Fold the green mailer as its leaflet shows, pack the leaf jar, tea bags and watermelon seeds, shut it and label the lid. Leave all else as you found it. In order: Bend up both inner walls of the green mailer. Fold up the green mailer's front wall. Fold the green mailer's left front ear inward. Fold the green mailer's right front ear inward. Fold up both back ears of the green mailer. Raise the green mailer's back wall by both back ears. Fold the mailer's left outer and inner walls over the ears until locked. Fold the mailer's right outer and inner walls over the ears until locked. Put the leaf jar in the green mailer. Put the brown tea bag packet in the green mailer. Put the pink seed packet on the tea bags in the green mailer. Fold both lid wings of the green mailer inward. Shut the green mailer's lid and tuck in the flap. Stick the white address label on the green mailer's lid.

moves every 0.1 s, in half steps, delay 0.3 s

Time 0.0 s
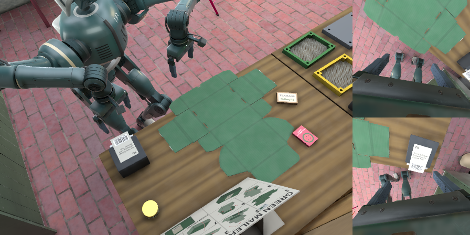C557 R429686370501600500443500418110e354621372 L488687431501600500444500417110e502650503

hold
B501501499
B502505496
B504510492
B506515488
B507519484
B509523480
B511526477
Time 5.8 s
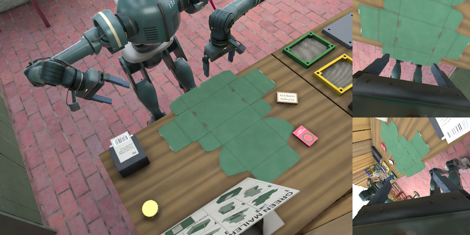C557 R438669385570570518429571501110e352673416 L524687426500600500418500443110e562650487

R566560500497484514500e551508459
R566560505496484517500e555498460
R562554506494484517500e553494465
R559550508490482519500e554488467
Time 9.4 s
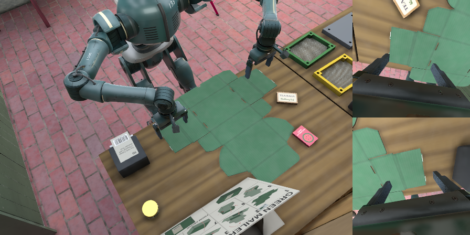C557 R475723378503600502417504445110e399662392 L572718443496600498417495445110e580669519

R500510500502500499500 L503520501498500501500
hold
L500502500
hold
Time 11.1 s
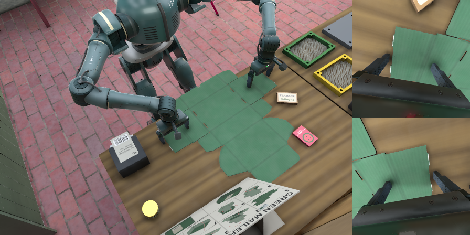C557 R475737381503600502417504445110e401668391 L574737447497600497417496445110e581675522

R518506514503498497500e515494499 L482506486500498504500
R521506516e508498499 L480506486
R512504508e500502500 L488504492
R509494507 L492494495496502506500
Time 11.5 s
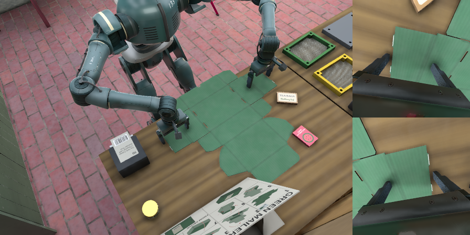C557 R476738381502600501416503445110e402667391 L573737446498600498417497444110e580675521

R509482507506498493500 L489482494495502508500
R511468506506498489500 L489468494493500509500
R512462508508500488500 L486462492494500511500
R515460511508500488500 L485462489492502512500
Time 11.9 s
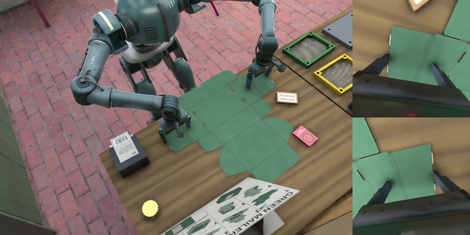C557 R477737382502600502417503445110e402667391 L573736446497600498417496444110e580675521

R518458513509498486500 L482460487491502514500
R524454517511498483500 L476454483489502517500
R529454519511500483500 L471452479487500518500
R538456526511498483500 L462456474487500518500
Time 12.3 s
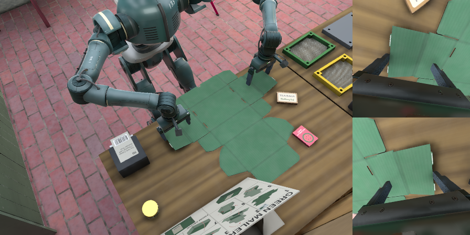C557 R478730382508599506417510445110e399665392 L572729445491599494418490444110e581673523

R546460532513498482500 L454462468489502517500e499490487
R558474540513498482500 L440474461489502517500e496496478
R563492542513500482500 L434492457489502517500e497506475
R561514543511498485500 L437514458491502516500e494514474
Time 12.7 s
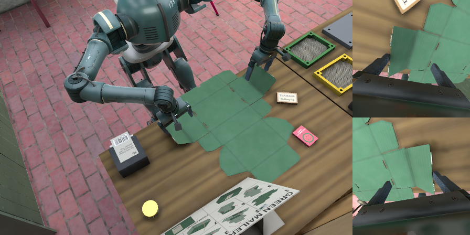C557 R483719386517598511419521446110e400663392 L567718442483598488419479445110e581671522

R547532533511498489500 L451532467493502515500
R503534503 L497534497
R459526471 L542526527
R443510462 L559510535
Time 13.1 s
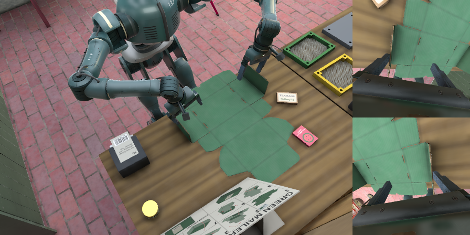C557 R494714393526595516421530446108e406662391 L555713434476595482421470447108e580670516

R460490473 L542490527
R480462486506500493500 L522464513
R490448495e489478504 L507450506
R497468499 L500468500
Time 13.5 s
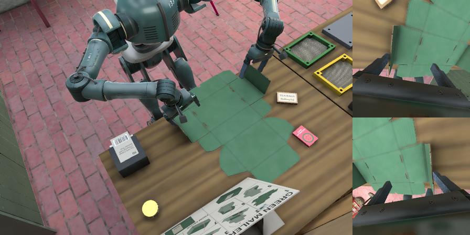C557 R487714389526595518421531447110e398664392 L562713439473595483421468447110e581671523

hold
R500500500
L500500500
R504502505500504500500 L497500499503496501460
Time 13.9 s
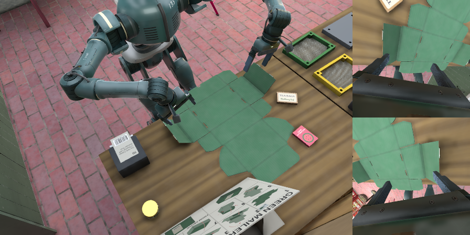C557 R485707387528594519422534448110e396661393 L564706440472594481422466448110e581669524

R519508523500530506500 L482504481514478508460
R537514546501560515500 L464508462525458516460
R546518564502572516500 L451512446531448518460e483490427
R546520576504576516500 L445512440533444519460
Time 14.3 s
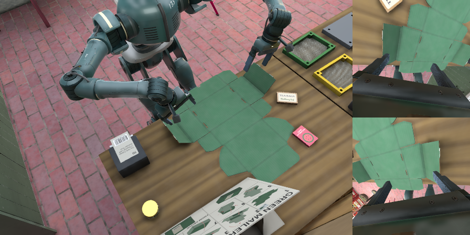C557 R486707388528594518420534451110e397660393 L563706439471594482424466445102e580669521

R541520579504576516500 L442510439532446518460
R535520581504576516500e574466508 L442512439532446518460
R531520580502576516500e578464513 L442512439531446518460
R527522582502576516500e584470517 L442512439531446520460
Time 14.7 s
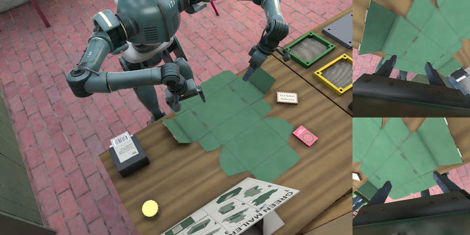C557 R495711403524597506403524499110e409655393 L553708427463593491456474414066e576667505

R521524584504576516500e586476523 L442518439531444520460
R516532582504574516500 L444528442531446518465
R512556570503564514500 L448544449532446518500
R507580553502548510500 L456556459531448518500
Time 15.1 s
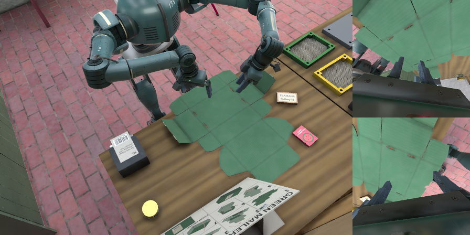C557 R502715420513599497415513551110e427648396 L540711414453588496496493400030e568669490

R503582529501528504500 L464570469523458515500
R502566510 L472574478514472509500
R501536502 L479562484508486503500
R502514499 L486548491
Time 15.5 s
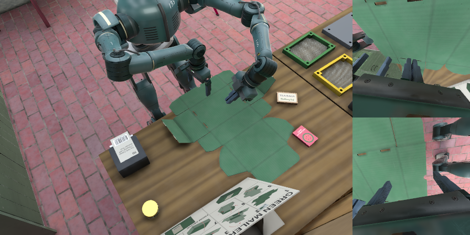C557 R504729434502600496443505582110e440652400 L530721404443582495533518407000e561676481

R501514497500500500500 L494536496
R501524497 L499532498
R502518495 L500530500
R505508492 L499530503
